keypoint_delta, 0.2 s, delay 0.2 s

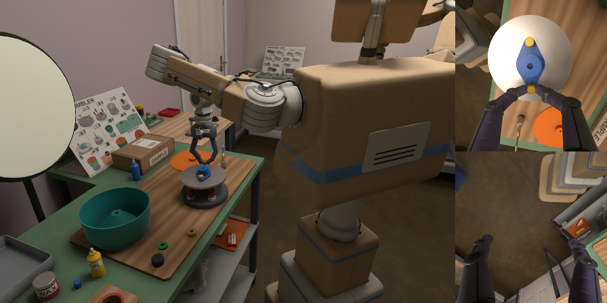R 554 339 1133, 0 100 0, -93 0 -36, 126, tips 0 -74 146, 0 74 147. L -91 505 942, -1 100 -7, -99 0 10, 10, tips 0 14 145, 0 -12 146. Base. Camera 1495, -1 45 90, 100 1 0

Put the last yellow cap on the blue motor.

R500500500500500500500500500 L500503499511500499491499501t500493497i500511495 B500500500
